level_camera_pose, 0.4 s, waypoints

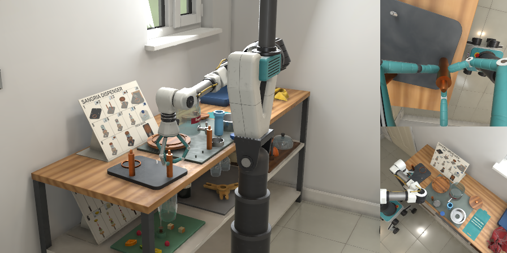R -86 792 1808, 0 100 0, 64 0 -77, 19, tips 0 -15 166, 14 8 166, -14 9 166. Base. Camera 846, 0 32 95, 100 1 0
R479698702500600500564500423019t500500500i500500500m500500500 B500500500

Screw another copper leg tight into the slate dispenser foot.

R479698702500600500467500406004t500514492i482490489m518489489
